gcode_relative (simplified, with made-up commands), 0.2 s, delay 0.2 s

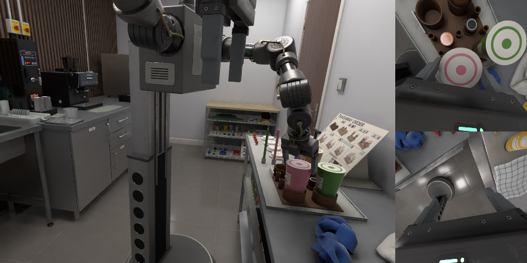R 372 -513 460, 0 0 -100, 0 -100 0, 110. L 532 3 147, 17 33 -93, 90 -45 0, 90. Base. Camera 462 -822 463, -37 89 -27, 92 39 5

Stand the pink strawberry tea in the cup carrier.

T2 G91 G1 X-0.4 Y0.2 Z-1.7 A0.0 B0.1 C0.0 S104.1
